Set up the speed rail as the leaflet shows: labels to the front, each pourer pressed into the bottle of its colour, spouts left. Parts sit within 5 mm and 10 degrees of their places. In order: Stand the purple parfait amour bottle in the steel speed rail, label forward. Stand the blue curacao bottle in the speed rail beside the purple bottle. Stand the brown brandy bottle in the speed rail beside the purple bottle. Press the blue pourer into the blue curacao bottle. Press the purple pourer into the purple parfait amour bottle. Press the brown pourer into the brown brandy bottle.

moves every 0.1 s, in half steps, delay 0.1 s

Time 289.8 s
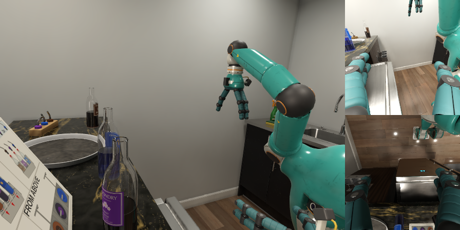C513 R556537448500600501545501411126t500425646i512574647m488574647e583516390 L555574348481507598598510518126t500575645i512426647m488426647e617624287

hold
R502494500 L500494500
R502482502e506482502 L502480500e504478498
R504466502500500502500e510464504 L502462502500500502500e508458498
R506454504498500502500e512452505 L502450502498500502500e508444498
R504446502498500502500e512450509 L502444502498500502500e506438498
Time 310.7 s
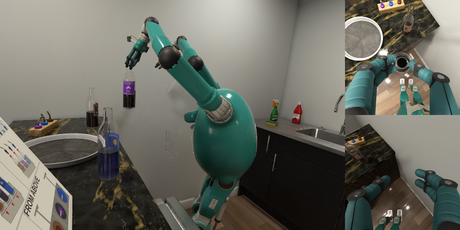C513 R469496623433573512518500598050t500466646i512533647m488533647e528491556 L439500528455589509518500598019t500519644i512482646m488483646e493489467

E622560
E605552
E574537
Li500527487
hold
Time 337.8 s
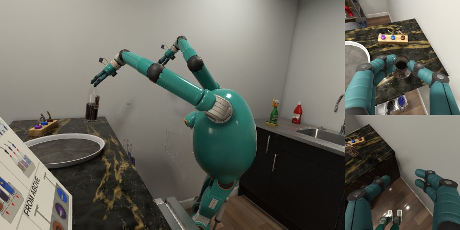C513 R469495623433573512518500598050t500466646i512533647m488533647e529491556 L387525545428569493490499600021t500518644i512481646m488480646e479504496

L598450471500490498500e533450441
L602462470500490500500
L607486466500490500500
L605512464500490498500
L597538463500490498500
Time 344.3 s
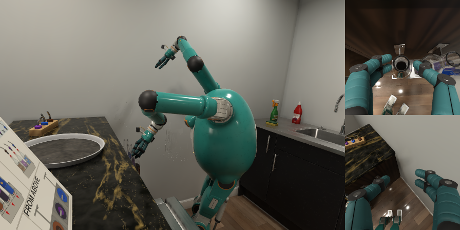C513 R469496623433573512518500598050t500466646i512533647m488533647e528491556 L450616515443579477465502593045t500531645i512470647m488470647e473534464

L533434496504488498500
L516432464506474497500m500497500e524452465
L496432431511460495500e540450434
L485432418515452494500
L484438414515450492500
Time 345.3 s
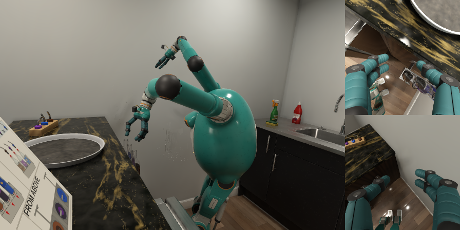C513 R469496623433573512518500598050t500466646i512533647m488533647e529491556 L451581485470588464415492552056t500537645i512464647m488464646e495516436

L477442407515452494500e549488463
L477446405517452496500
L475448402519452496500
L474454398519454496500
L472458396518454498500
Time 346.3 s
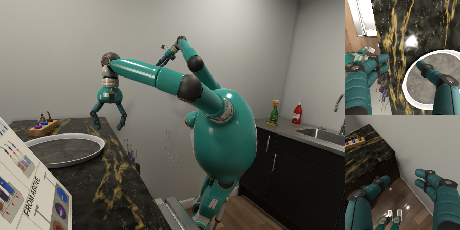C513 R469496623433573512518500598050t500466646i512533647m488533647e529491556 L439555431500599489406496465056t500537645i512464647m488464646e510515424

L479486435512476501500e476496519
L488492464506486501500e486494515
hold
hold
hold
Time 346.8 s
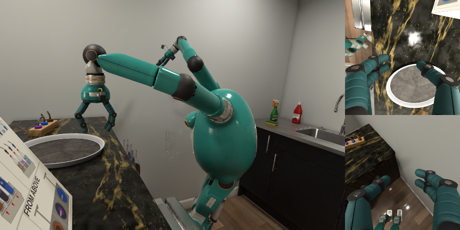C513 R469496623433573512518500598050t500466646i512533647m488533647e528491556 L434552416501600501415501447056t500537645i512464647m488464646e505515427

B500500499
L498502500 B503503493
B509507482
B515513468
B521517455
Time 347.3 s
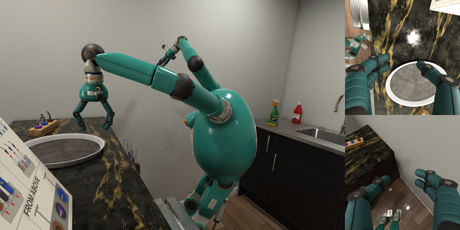C513 R470495625433573514521500598050t500466646i512533647m488533647e527491556 L430552418500600500414500449056t500537645i512464647m488464646e501515428

B526521445
B530524437
B533526430
B535527426
B536527426
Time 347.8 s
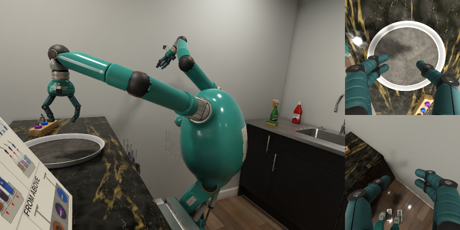C513 R472495635438573528541500591050t500466646i512533647m488533647e513491556 L389552443500600500405500469056t500537645i512464647m488464646e460515437

B535527427
B533526430
B530523436
B526520444
B521517455
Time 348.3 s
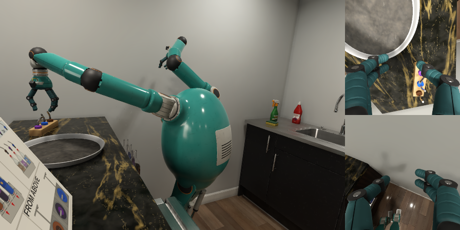C513 R476496647447573542562500578050t500466646i512533647m488533647e496491561 L349553481500600500400500494056t500537645i512464647m488464646e413515460

B516513467
B509508480
hold
hold
hold
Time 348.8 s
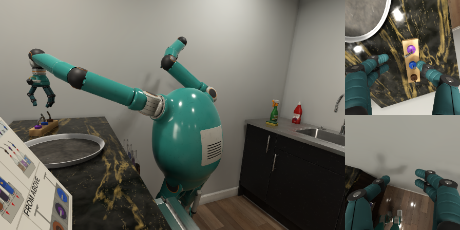C513 R480496653453574549572500569050t500466646i512533647m488533647e490491564 L331553505500600499400501507056t500537645i512464647m488464646e396515473

hold
hold
hold
hold
hold
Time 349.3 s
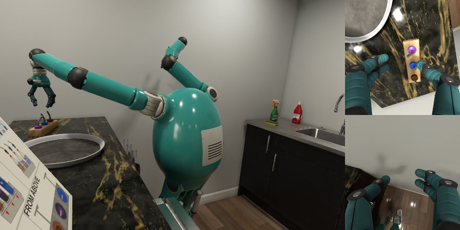C513 R481496653453574549572500569050t500466646i512533647m488533647e490491564 L332553505500600500400500507056t500537645i512464647m488464646e397515473

hold
hold
L487516521
L473530542
L462542560
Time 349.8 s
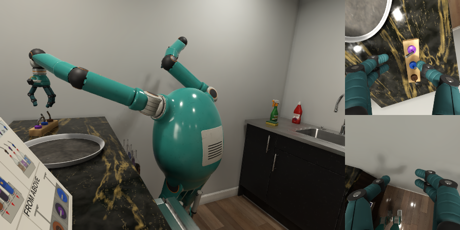C513 R481495653453573549572500569050t500466646i512533647m488533647e490491564 L331553506500600500400500507056t500537645i512464647m488464646e396515475

L457546567
L464542559
L472530545
L486514524
L497506506
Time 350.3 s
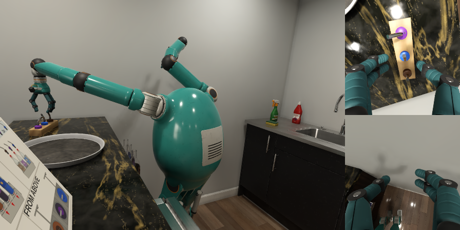C513 R481496653453573549572500569050t500466646i512533647m488533647e490491564 L322564522501600500400501507056t500537645i512464647m488464646e391521497

hold
L499500498
hold
hold
L499526503500502500500
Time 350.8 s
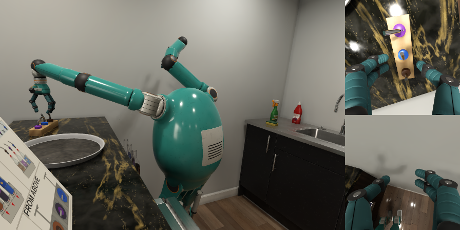C513 R481496653453573549572500569050t500466646i512533647m488533647e490491564 L321565522500600500400500507056t500537645i512464647m488464646e391521499

L497554506t500496500i500504500m500504500
L495566507t500495500i500505500m500505500
L495562507t500495500
L498550505t500491498i500507499m500507499
L499534503t500499500i500501500m500501500
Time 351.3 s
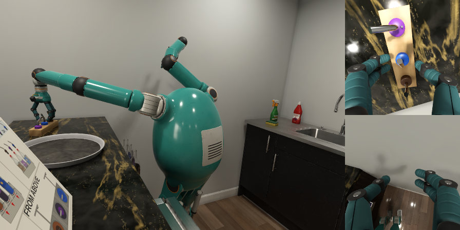C513 R481496653453573549572500569050t500466646i512533647m488533647e490491564 L320578524500600499400500508048t500533645i512468647m488468647e389527496

L500518500
Lt500503501
hold
Lt500496500i500503500m500503500
Lt500495500i500504501m500504501
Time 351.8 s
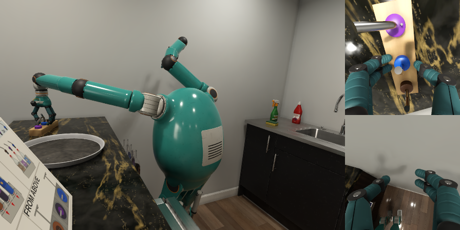C513 R481496653453573549572500569050t500466646i512533647m488533647e490491564 L321582524500600500400500507044t500531645i512471646m488471646e389528495

Lt500495500
Lt500498500i500504500m500504500
Lt500501500i500505500m500505500
Li500505500m500506500
Li500505500
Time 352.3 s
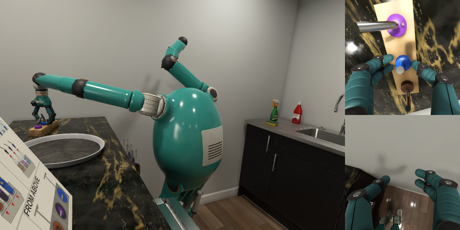C513 R481496653453573549572500569050t500466646i512533647m488533647e490491564 L321582524501600500400501508036t500527645i512474646m488474647e389528495

Li500505500m500505500
Li500505500m500505500
Li500505500m500505500
Li500505500m500505500
Li500506500m500505500
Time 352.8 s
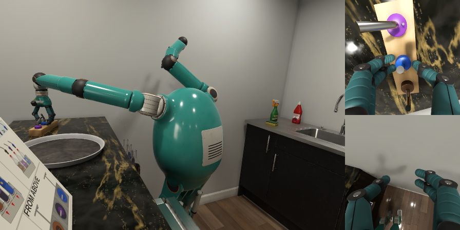C513 R481496653453573549572500569050t500466646i512533647m488533647e490491564 L321582524501600500400501508032t500528645i512477647m488481647e389528495

Lm500506500
Li500506500m500501500
Li500507499
Li500506499m500500499
Li500506500
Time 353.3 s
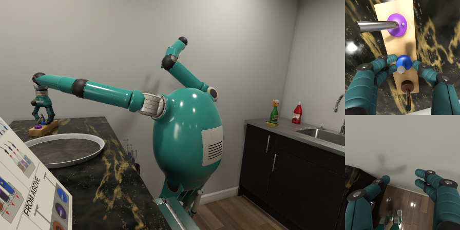C513 R481496653453573549572500569050t500466646i512533647m488533647e490491564 L321582524501600500400501508029t500528645i512482647m488483647e389528495

Lt500494499i500504499m500505499
Lt500481494i500514495m500515495
Lt500470487i500522489m500524489
Lt500468484i500525487m500527487
Lt500468485i500526488m500528487
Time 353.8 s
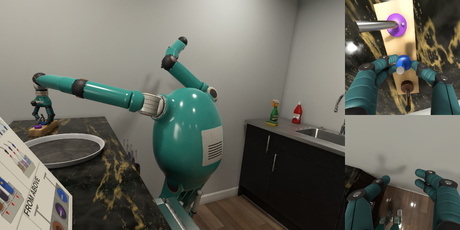C513 R481496653453573549572500569050t500466646i512533647m488533647e490491564 L321582524501600500400501508023t500524645i512485646m488484646e389528495

hold
hold
L497480499i500526488
L502454499
L526436502499498503500
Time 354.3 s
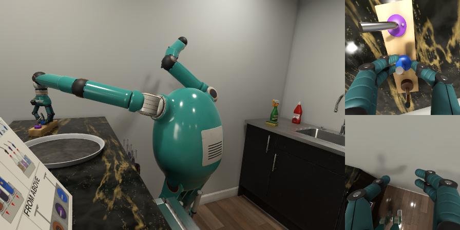C513 R481496653453573549572500569050t500466646i512533647m488533647e490491564 L321579524500600500400500508022t500524644i512485646m488485646e389528495

L556436501498494501500
L581446501500492500500
L594460505500492500500
L604466506499492498500
L610466508501492497500
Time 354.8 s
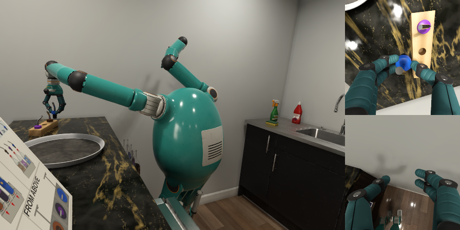C513 R481495653453573549572500569050t500466646i512533647m488533647e490491564 L339565525498600499400498502022t500524644i512485646m488485646e394518478

L612464509501490497500
L611464507501490497500
L612462509501492497500
L612464509501492497500
L611466512500490496500
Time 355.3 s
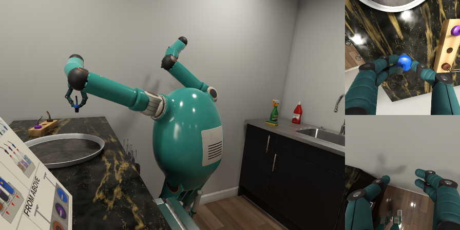C513 R481495653453573549572500569050t500466646i512533647m488533647e490491564 L369555527498600499400498494022t500524644i512485646m488485646e401515463

R500500500 L610468513498490496500
L607482528499490498500
L603500546501488497500e497482524
L589524565500488496500
L570544578501490497500
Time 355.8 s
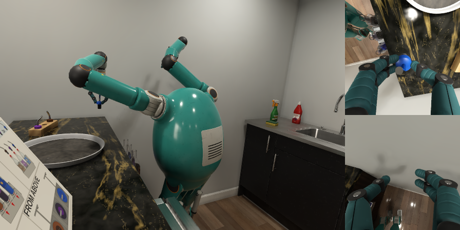C513 R481495653453573549572500569050t500466646i512533647m488533647e490491564 L398550535498600499401498483022t500524644i512485646m488485646e403512462

L558564580501490497500
L551574572501492497500
L550586557501494497500
L550594541502496499500
L546594525502498499500
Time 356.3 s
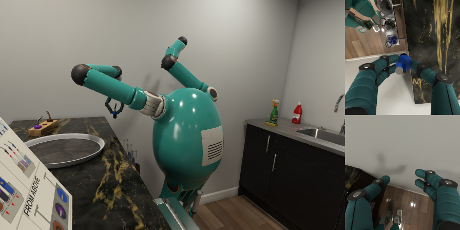C513 R481496653453573549572500569050t500466646i512533647m488533647e490491564 L413570553499600498403499476022t500524644i512485646m488485646e396511480

L541588512
L535582506t500469486m500528486
L533578502
L530572501
L527562503
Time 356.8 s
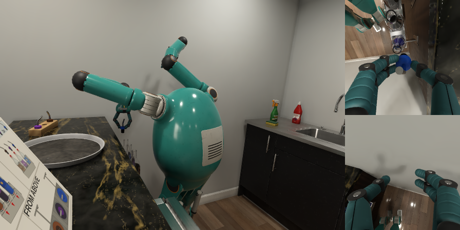C513 R481495653453573549572500569050t500466646i512533647m488533647e490491564 L424593556500600499403499475022t500524644i512485646m488485646e392519490

L517540502e495512521
hold
hold
hold
L505506497504498495500
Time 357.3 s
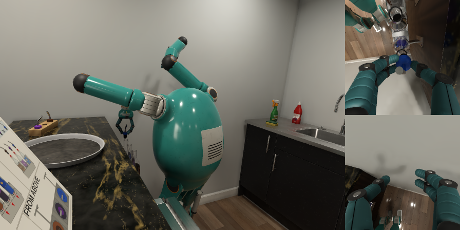C513 R481495653453573549572500569050t500466646i512533647m488533647e490491564 L427600556500600499403499475022t500524644i512485646m488485646e390522495

L508510498507496492500
L505506497
L502502499
L500510500
L500518500
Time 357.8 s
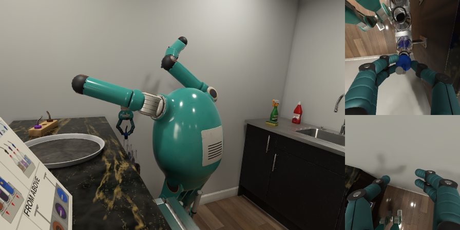C513 R481495653453573549572500569050t500466646i512533647m488533647e490491564 L428602556503600502404504474022t500524644i512485646m488485646e390523492

L500524500
L498528501
L500528500
L500526500
L500524500
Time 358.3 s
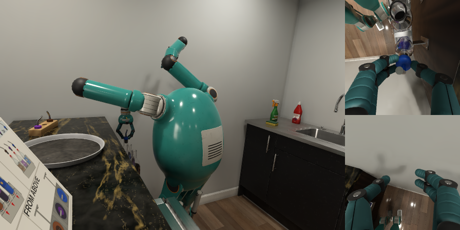C513 R481496653453573549572500569050t500466646i512533647m488533647e490491564 L428609556503600502404504474022t500524644i512485646m488485646e389527494

L500520500
hold
L500516500t500468485i500525488m500527487
hold
hold
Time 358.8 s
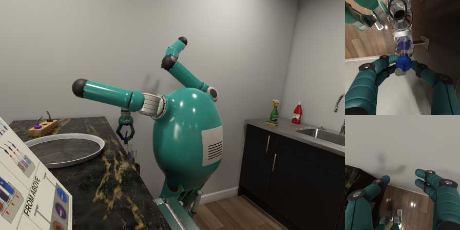C513 R481496653453573549572500569050t500466646i512533647m488533647e490491564 L428610556502600502404503474022t500524644i512485646m488485646e389528494

L499508498
L499500498
L500492500
L500486500
L500486500
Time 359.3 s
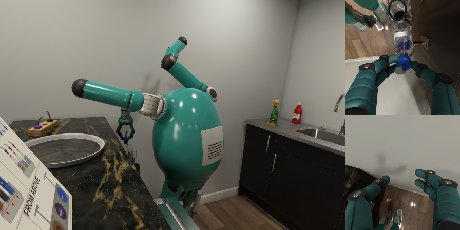C513 R481496653453573549572500569050t500466646i512533647m488533647e490491564 L428610556503600502404503474022t500524644i512485646m488485646e389528494

hold
hold
hold
hold
hold
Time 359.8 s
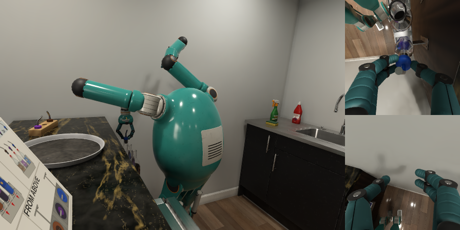C513 R481495653453573549572500569050t500466646i512533647m488533647e490491564 L428608556503600502404504474022t500524644i512485646m488485646e389527494

hold
hold
hold
hold
hold
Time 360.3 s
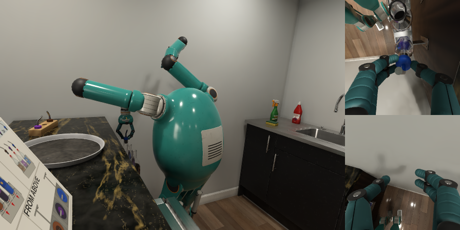C513 R481495653453573549572500569050t500466646i512533647m488533647e490491564 L428608556503600502404504474022t500524644i512485646m488485646e389527494

L502502504500502500500
L501508506t500476490i500520491m500521491
Lt500491498i500507498m500507498
L500500500t500501500i500499500m500499500
Lt500502500i500498500m500498500
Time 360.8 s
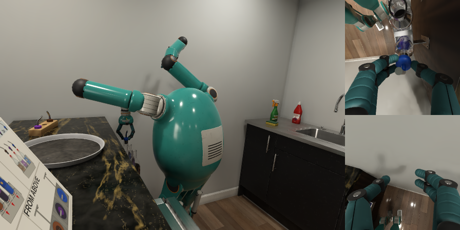C513 R481495653453573549572500569050t500466646i512533647m488533647e490491564 L428610557503600502403504475023t500524644i512485646m488484647e389528495

Lt500503500i500497500m500497500
Lt500504500i500496500m500497500
L500500500t500508500i500486499m500487499
Lt500506501i500485500m500486499
Lt500502501i500490500m500491500
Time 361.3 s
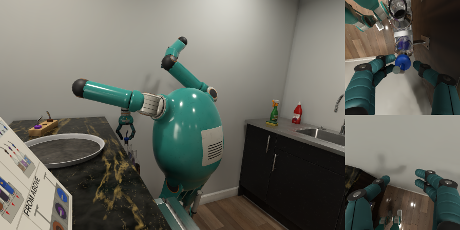C513 R481496653453573549572500569050t500466646i512533647m488533647e490491564 L428610557503600502403504474039t500531645i512475646m488475647e389528495

Lt500498500i500497500m500497500
L500496500t500503500i500495500m500495500
L500472500t500505500
L502446499e508464486
L502430499500502500500
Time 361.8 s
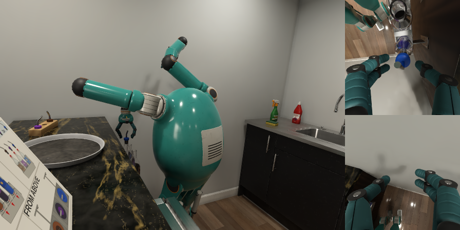C513 R481496653453573549572500569050t500466646i512533647m488533647e490491564 L428605557503600502403504474053t500535645i512465647m488465647e389527494

L495424496498504501500
L473418488497516506500
L450412480496530514500
L436412471496538518500
L427416467495542519500
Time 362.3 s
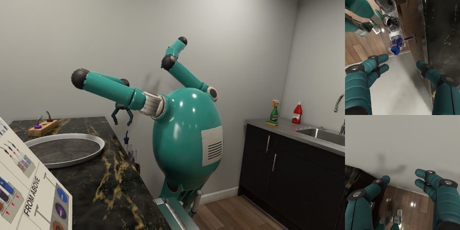C513 R481496653453573549572500569050t500466646i512533647m488533647e490491564 L422585554498600501401498487056t500537645i512464647m488464647e393516486

L423418465493544520500
L422420466494546522500
L423420467494546522500
L422420466494546522500
L418426463493544520500
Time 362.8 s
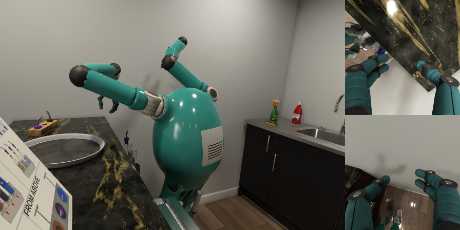C513 R481496653453573549572500569050t500466646i512533647m488533647e490491564 L399560544479598501408479533056t500537645i512464647m488464647e398512471

L412434460493544516500
L404450455491542509500
L398468451491540505500
L394488449492536498500
L391506448491532491500
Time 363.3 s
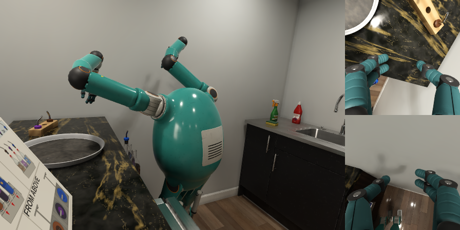C513 R481496653453573549572500569050t500466646i512533647m488533647e490491564 L373547532472596505429476566056t500537645i512464647m488464647e403514460

L392524450490528485500e498504505
L396534452489524481500
L399538453489520481500
L398542451490518482500
L398542451492514486500
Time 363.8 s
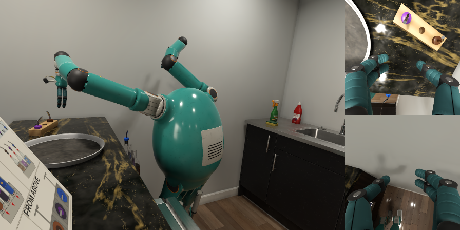C513 R481496653453573549572500569050t500466646i512533647m488533647e490491564 L345554517490600501444494582056t500537645i512464647m488464647e401516462

L402542451492510490500
L419536458495506496500
L439528468
L466516484
L489506497
